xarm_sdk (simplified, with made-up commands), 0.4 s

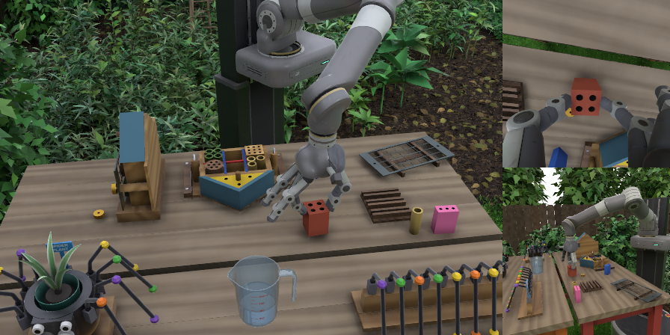R 552 -351 86, -2 -4 -100, -48 -88 4, 44, tips 0 -36 176, 30 115 164, 0 32 178, -30 116 164. Base. Camera 1219 -1091 863, -64 53 -56, 65 76 -4
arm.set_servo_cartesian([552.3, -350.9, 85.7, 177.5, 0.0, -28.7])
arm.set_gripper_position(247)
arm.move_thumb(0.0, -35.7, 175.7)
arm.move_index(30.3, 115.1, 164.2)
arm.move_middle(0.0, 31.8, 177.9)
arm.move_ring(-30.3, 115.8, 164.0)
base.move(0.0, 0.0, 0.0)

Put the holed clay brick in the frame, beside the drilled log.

arm.set_servo_cartesian([545.1, -347.4, 139.1, 177.3, 0.0, -27.0])
arm.set_gripper_position(163)
arm.move_thumb(0.0, -20.0, 171.7)
arm.move_index(30.3, 102.0, 172.7)
arm.move_middle(0.0, 8.9, 170.9)
arm.move_ring(-30.3, 102.6, 172.6)
